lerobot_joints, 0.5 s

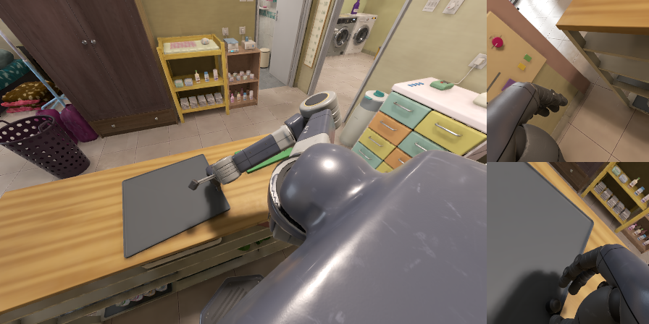R joints 68 88 -122 119 29 -61 96, 426 -283 848, 0 0 -100, 94 -33 0, 32, tips 15 23 125, 24 70 125, 6 70 126, -9 40 66, -21 39 60. L joints 108 4 -62 127 12 -92 -10, 331 410 875, 0 0 -100, -87 -50 0, 96, tips 15 12 123, 21 -106 124, 4 -106 125, -13 -107 122, -28 -104 102. Torso joints 561. Base. Head -50 48. Camera 83 -61 1421, 43 -51 -74, -76 -65 0
{"right_j1.pos": 68.0, "right_j2.pos": 88.3, "right_j3.pos": -121.9, "right_j4.pos": 119.4, "right_j5.pos": 29.2, "right_j6.pos": -61.0, "right_j7.pos": 96.1, "right_grip.pos": 34, "right_thumb_x.pos": 14.7, "right_thumb_y.pos": 23.0, "right_thumb_z.pos": 124.7, "right_index_x.pos": 23.9, "right_index_y.pos": 70.4, "right_index_z.pos": 125.4, "right_middle_x.pos": 5.8, "right_middle_y.pos": 70.4, "right_middle_z.pos": 125.8, "right_ring_x.pos": -9.5, "right_ring_y.pos": 40.1, "right_ring_z.pos": 65.9, "right_little_x.pos": -21.5, "right_little_y.pos": 38.9, "right_little_z.pos": 59.6, "left_j1.pos": 107.6, "left_j2.pos": 3.8, "left_j3.pos": -62.0, "left_j4.pos": 126.5, "left_j5.pos": 11.8, "left_j6.pos": -91.8, "left_j7.pos": -10.2, "left_grip.pos": 100, "left_thumb_x.pos": 15.1, "left_thumb_y.pos": 12.0, "left_thumb_z.pos": 123.1, "left_index_x.pos": 21.1, "left_index_y.pos": -105.7, "left_index_z.pos": 124.2, "left_middle_x.pos": 4.0, "left_middle_y.pos": -106.2, "left_middle_z.pos": 125.3, "left_ring_x.pos": -12.5, "left_ring_y.pos": -106.9, "left_ring_z.pos": 121.5, "left_little_x.pos": -28.1, "left_little_y.pos": -104.4, "left_little_z.pos": 102.2, "t1.pos": 560.9, "forward.pos": 0.0, "left.pos": 0.0, "turn_left.pos": 0.0, "pan.pos": -49.6, "tilt.pos": 47.8}

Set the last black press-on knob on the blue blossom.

{"right_j1.pos": 68.0, "right_j2.pos": 84.5, "right_j3.pos": -124.5, "right_j4.pos": 117.0, "right_j5.pos": 24.8, "right_j6.pos": -60.3, "right_j7.pos": 96.7, "right_grip.pos": 13, "right_thumb_x.pos": 14.8, "right_thumb_y.pos": 32.6, "right_thumb_z.pos": 124.7, "right_index_x.pos": 23.9, "right_index_y.pos": 60.9, "right_index_z.pos": 125.4, "right_middle_x.pos": 6.6, "right_middle_y.pos": 59.0, "right_middle_z.pos": 125.8, "right_ring_x.pos": -9.5, "right_ring_y.pos": 40.1, "right_ring_z.pos": 66.1, "right_little_x.pos": -20.9, "right_little_y.pos": 39.5, "right_little_z.pos": 58.9, "left_j1.pos": 107.6, "left_j2.pos": 3.8, "left_j3.pos": -62.0, "left_j4.pos": 126.5, "left_j5.pos": 11.8, "left_j6.pos": -91.8, "left_j7.pos": -10.2, "left_grip.pos": 100, "left_thumb_x.pos": 15.0, "left_thumb_y.pos": 12.0, "left_thumb_z.pos": 123.1, "left_index_x.pos": 21.1, "left_index_y.pos": -105.7, "left_index_z.pos": 124.2, "left_middle_x.pos": 4.0, "left_middle_y.pos": -106.2, "left_middle_z.pos": 125.3, "left_ring_x.pos": -12.5, "left_ring_y.pos": -106.9, "left_ring_z.pos": 121.5, "left_little_x.pos": -28.2, "left_little_y.pos": -104.4, "left_little_z.pos": 102.2, "t1.pos": 560.9, "forward.pos": 0.0, "left.pos": 0.1, "turn_left.pos": 0.0, "pan.pos": -49.5, "tilt.pos": 47.8}
